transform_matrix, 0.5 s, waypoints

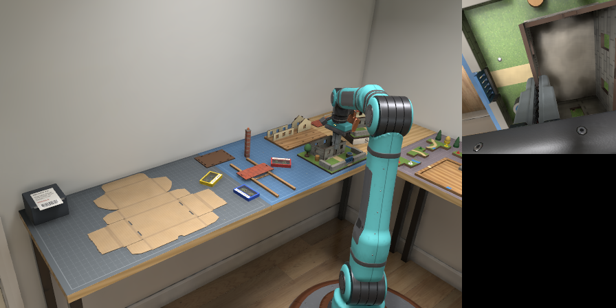R 540 -370 61, 0 0 -100, 100 0 0, 3. Base. Camera -553 1078 942, 69 -55 -47, -61 -79 3
matrix: 0.003 1.000 -0.005 0.540 1.000 -0.003 0.001 -0.370 0.001 -0.005 -1.000 0.061; gripper: 0.003
base: 0.000 0.000 0.000

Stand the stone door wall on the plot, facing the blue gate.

matrix: 0.003 1.000 -0.005 0.540 1.000 -0.003 0.001 -0.370 0.001 -0.005 -1.000 0.052; gripper: 0.000
